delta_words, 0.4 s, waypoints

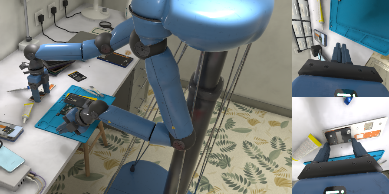R -368 969 1255, 13 99 -4, 31 -1 95, 70. L -224 931 993, -68 71 21, 67 71 -21, 7. Base. Camera 989, 8 59 80, 99 -13 0

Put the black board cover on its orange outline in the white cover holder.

R right 0 open 15 L close 6 B500500500
